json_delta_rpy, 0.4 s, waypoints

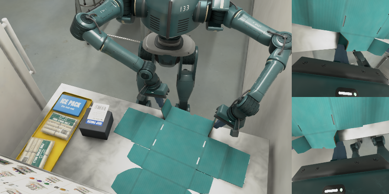R 422 8 74, 11 33 -94, -27 -90 -34, 0. L 498 258 75, -11 -32 -94, -27 -90 34, 0. Base. Camera 1072 44 1005, -59 -10 -80, -15 99 -1

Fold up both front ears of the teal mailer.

{"right": {"position": {"x": -27.1, "y": -6.7, "z": -0.4}, "rotation": {"roll": 0.0, "pitch": 0.0, "yaw": 3.8}}, "left": {"position": {"x": -43.4, "y": -2.3, "z": 0.8}, "rotation": {"roll": 0.0, "pitch": -0.1, "yaw": 3.2}}, "base": {"forward": 0.2, "left": 0.1, "turn_left": 0.0}}
